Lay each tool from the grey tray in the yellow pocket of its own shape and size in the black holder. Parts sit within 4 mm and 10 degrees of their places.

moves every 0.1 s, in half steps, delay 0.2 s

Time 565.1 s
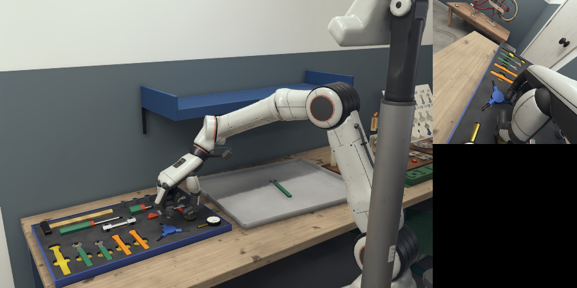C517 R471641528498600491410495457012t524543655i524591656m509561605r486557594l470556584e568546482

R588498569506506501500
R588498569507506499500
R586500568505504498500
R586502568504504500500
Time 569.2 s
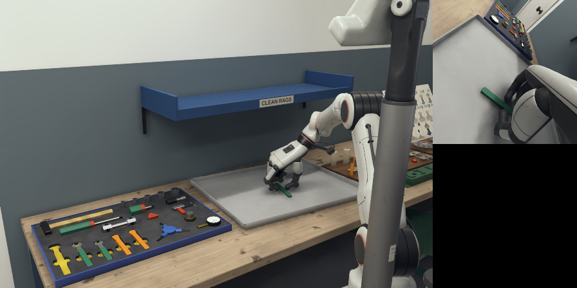C517 R559652602493599513404496474012t524543654i525591656m509561605r486557594l469555585e595556509

hold
Ri500496500
Ri500496501
Rt500502500i500496501
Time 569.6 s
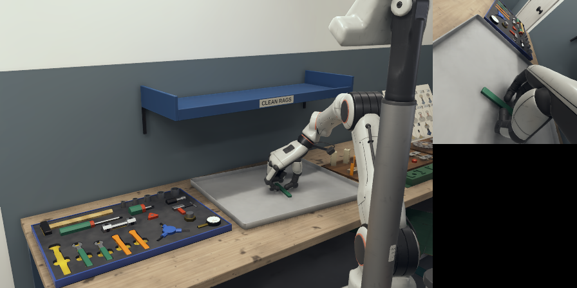C517 R559653602493599513404496474006t524547654i525587656m509562605r486557594l469555585e595556509

Rt500503500i500496500
Rt500503500i501495500
Rt500500499i500499499r500500499
Rt501503498i501496498m500500497r500501497l501501497
Rt501507496i501493496m500499495r500500496l501501496
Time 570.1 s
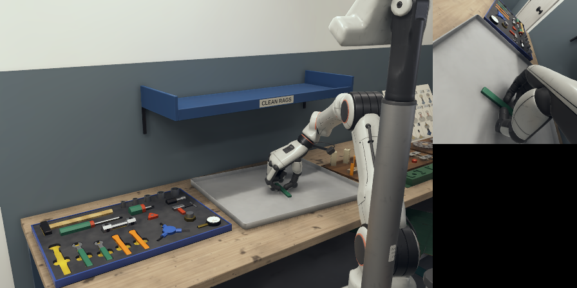C517 R559652602493599513404496474002t524549655i526583656m509561605r486557594l469555585e595556509

Rt501508497m500500495r500500496l501501496
Rt501508497i501493497m500500495r500500496l501501496
R500490500m500500495r500500496
R500484500m500500496r500501496l501501497
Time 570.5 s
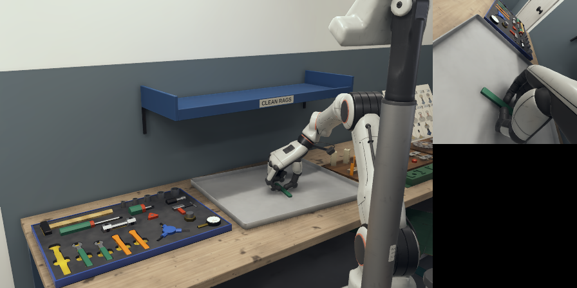C517 R559653602493599513404496474001t525550654i526582655m509561600r486557590l470556581e595556509

R501480498t501508497m500500496r500501496l500501497
R499482497m500500496r500501496l500501497
R499486497i502492497m500501496r499501496l500501497
R499492497
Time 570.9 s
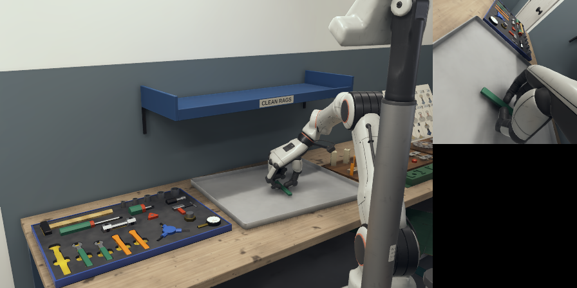C517 R559650602493599513404497474001t525550654i526582656m509561594r486558585l470558576e595556509

Ri501492497m500502498r499501497l500501498
hold
Rm500501499r500502498
hold
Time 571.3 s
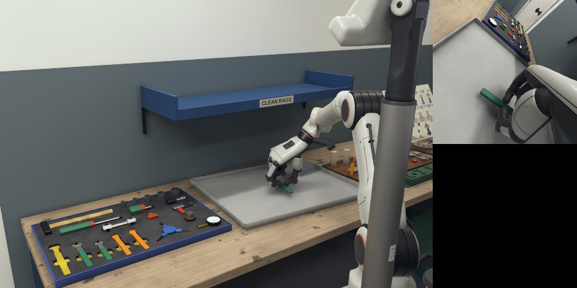C517 R559649602493599513404496474001t525550654i526582656m509563590r486559581l469559573e595555508

R499496497
R486486488
R468476474500498500500
R442474456500496500500
R423478444500496500500
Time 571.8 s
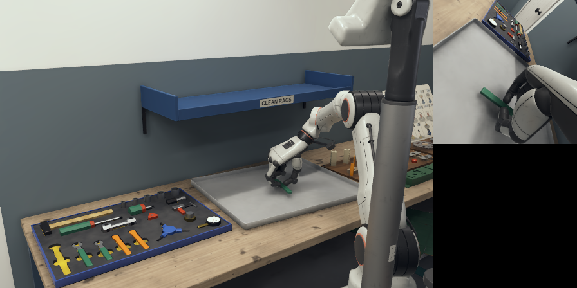C517 R558648601493599513404496474001t525550654i526582656m509564589r486560579l469560572e595555507

R415482438500496500500
R410484435499496502500
R412490436499496502500
R413492434499494502500
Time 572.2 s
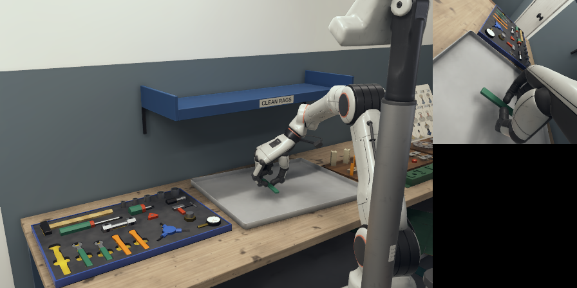C517 R543643590493599513404497471001t525550654i526582656m509564589r486560579l469560572e590549498

R411492433
R411492433501496503500
R413492434501494503500
R411492433
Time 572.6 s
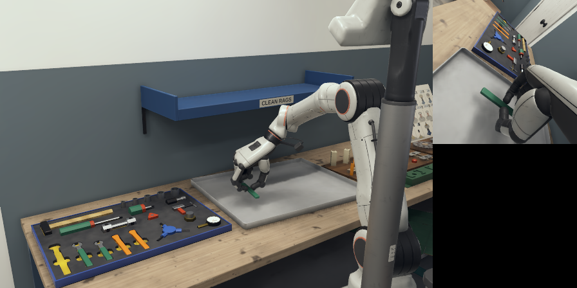C517 R523642576492599512405497468001t525550654i526582656m509564589r486560579l469560572e585545489

R412492436499496502500
R413492434499496502500
R413494434499494502500
R412494436
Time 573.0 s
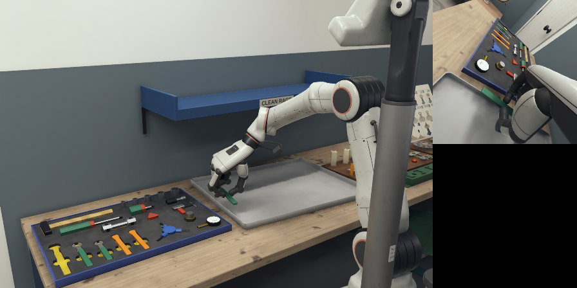C517 R504641561492599512406497465001t525550654i526582656m509564589r486560579l469560572e581543483

R410494435501496503500
R412494436500496504500
R414496437500494504500
R412496436
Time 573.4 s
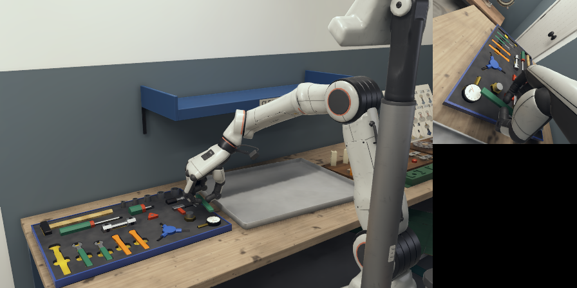C517 R486640549493599512407498462001t525550654i526582656m509564589r486560579l469560572e576543479

R413496434501496503500
R413496434501496503500
R412498436500494504500
R414500437
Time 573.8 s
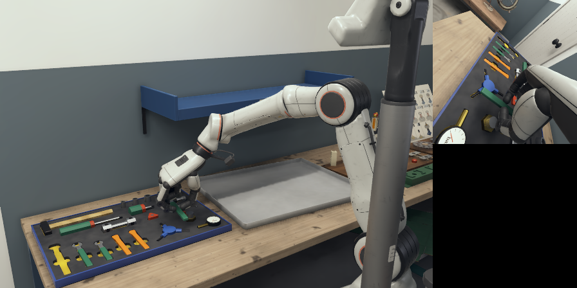C517 R465640533492599512409497459001t525550654i526582656m509564589r486560579l469560572e570544477

R414498437499496502500
R412498436499496502500
R410500435500494504500
R412500436
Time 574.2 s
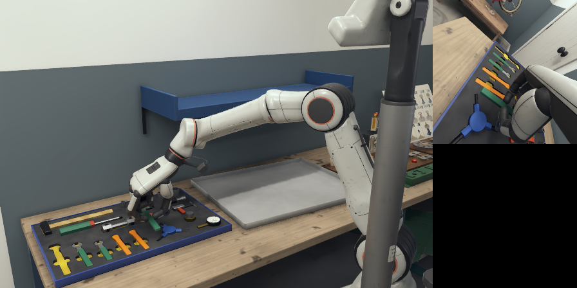C517 R445640519492599511410498456001t525550654i526582656m509564589r486560579l469560572e561547476

R414500437501496503500
R412502436501496503500
R412504436500496504500
R412504436498496504500
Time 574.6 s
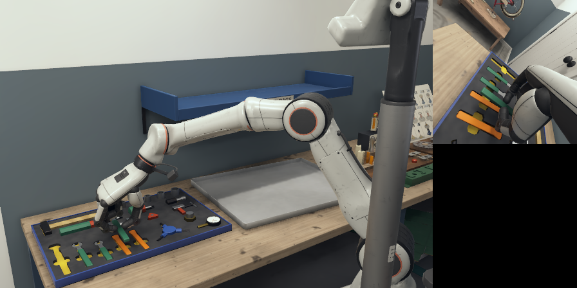C517 R426641504491599511412498453001t525550654i526582656m509564589r486560579l469560572e549553475

R414506437498496504500
R418512441500496504500
R435516452501496503500
R453516464
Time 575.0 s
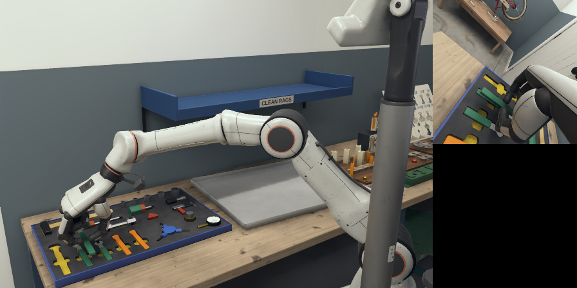C517 R406642490491599510413497450001t525550654i526582656m509564589r486560579l469560572e536562473

R474512482500498504500
R489508494
hold
R502500501
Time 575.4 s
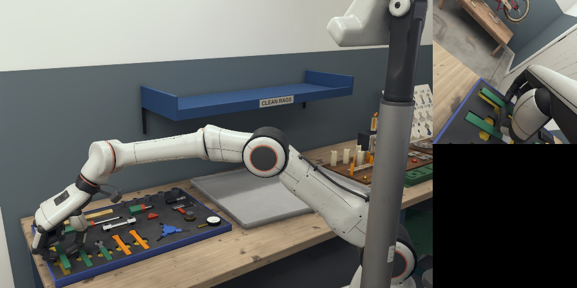C517 R395646482491599510415497448001t525550654i526582656m509564589r486560579l469560572e527571471

hold
hold
hold
hold
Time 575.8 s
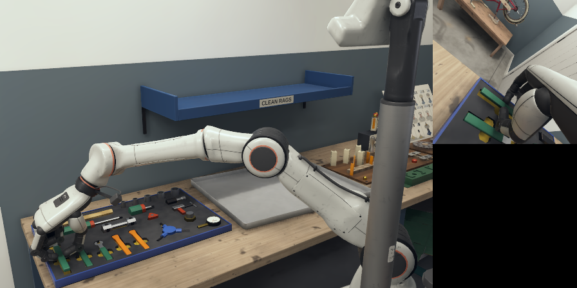C517 R394647482489599510415496448001t525550654i526582656m509564589r486560579l469560572e527571472

R504496502
hold
R504496500
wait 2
R503500499
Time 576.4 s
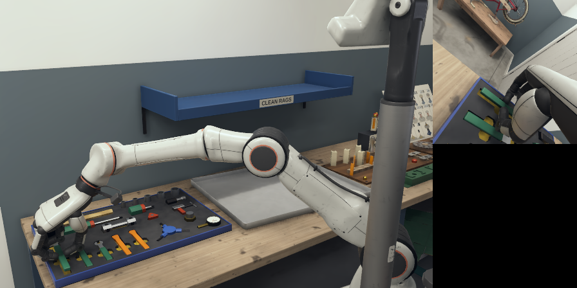C517 R395647482489599510415496448001t525550654i526582656m509564589r486560579l469560572e527571472

R501504498501500498500
R501506498
R504506497
R504504497
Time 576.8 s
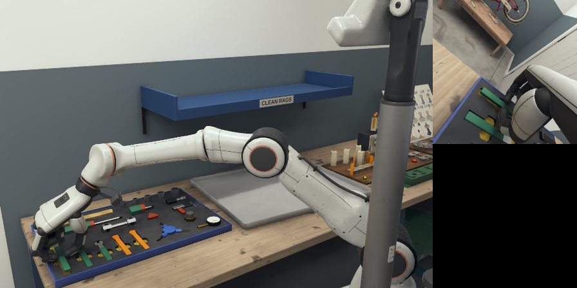C517 R395648482490599511415497448001t525550654i526582656m509564589r486560579l469560572e527571472

R503500499
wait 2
R503498499498500499500t501504498i501496498
Rt499500500i500499500
Rt500499500i500501500
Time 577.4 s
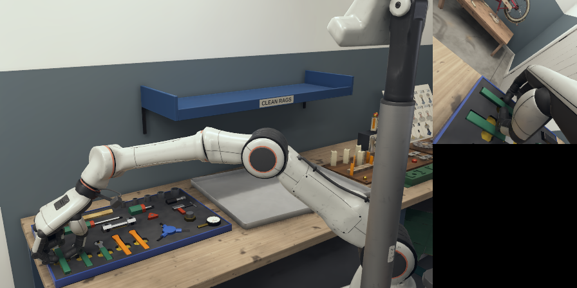C517 R395649482490599511415497448001t525550654i526582656m509564589r486560579l469560572e526572472

R503496499t500498500i500502500
R503494499501500503500t501497500i500503500
R503490499t500497500i499504500
R507478499500500500500t500494500i499508500m500499506r500500504l501497503
